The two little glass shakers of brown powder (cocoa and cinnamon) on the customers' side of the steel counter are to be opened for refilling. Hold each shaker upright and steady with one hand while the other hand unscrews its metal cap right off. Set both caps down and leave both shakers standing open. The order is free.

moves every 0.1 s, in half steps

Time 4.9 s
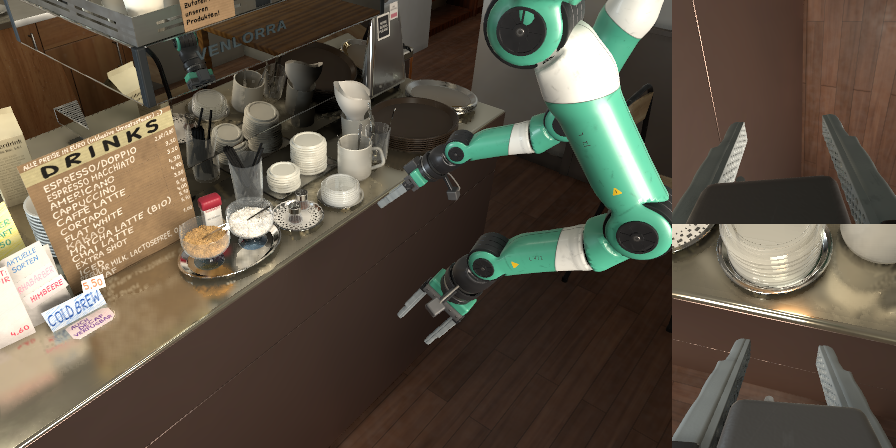C537 R530713555438573530552509585048e614636515 L538713446461590522566543439054e602620409

R500448502528490535500 L609492430448580503500
R504446502526492531497 L623490430448570493496
R506448502525494527500 L633488445455546480500
R506452500523494523497 L637486469464522468497
R504456498519494521500 L624486500478498463500
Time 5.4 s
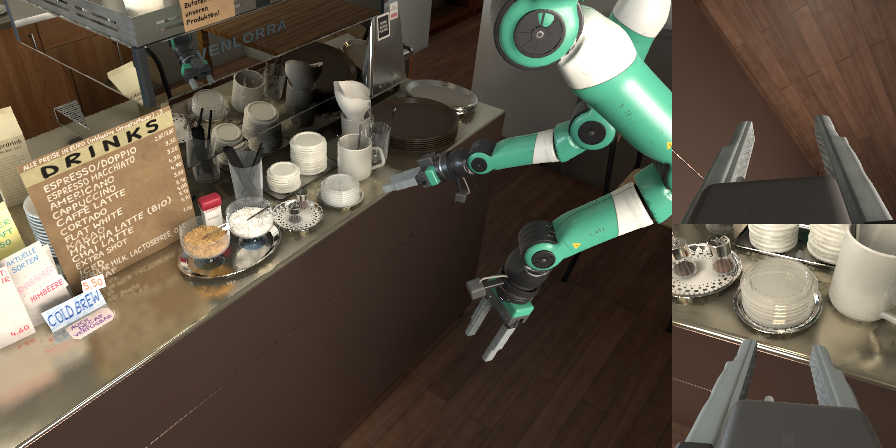C537 R531702555423551538546502589041e625637509 L567710434478598502538511408047e621607425

R504460500515496519500 L606486529490480462500
R502466498511498517500 L578486542498472468500
R504474498509498514500 L552488543503472474500
R502482498506498508500 L528492535505480482500
L513496517
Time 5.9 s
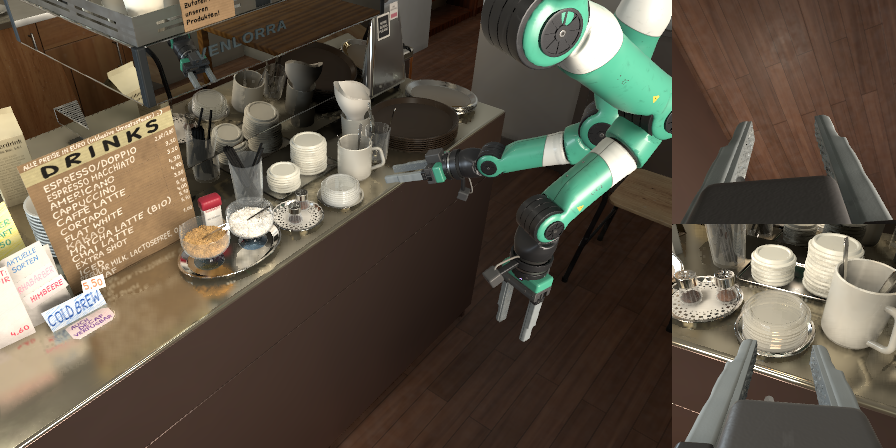C537 R532695555418540540544500590041e629637507 L581708442499600500555500416047e621602456

hold
R500500500500500502500
hold
L498500500
hold
